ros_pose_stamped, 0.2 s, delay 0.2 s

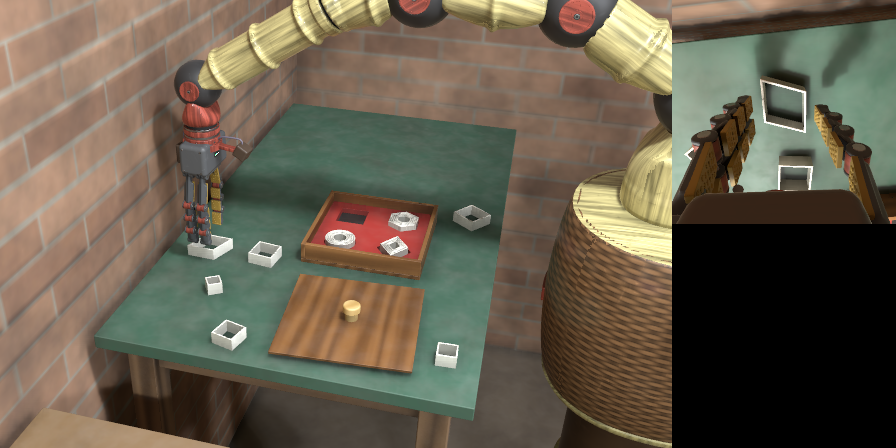R 823 85 861, 0 -1 -100, 6 -100 1, 64. Base. Camera 154 1202 1601, 30 -81 -50, -93 -36 2
pose: {position: {x: 0.8235, y: 0.0852, z: 0.8613}, orientation: {x: 1.000, y: 0.028, z: -0.001, w: 0.003}}
gripper: {position: 0.0643}
base: {forward: 0.0000, left: 0.0000, turn_left: 0.000}

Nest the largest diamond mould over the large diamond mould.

pose: {position: {x: 0.8238, y: 0.0848, z: 0.8367}, orientation: {x: 1.000, y: 0.028, z: -0.001, w: 0.002}}
base: {forward: 0.0002, left: 0.0000, turn_left: 0.000}
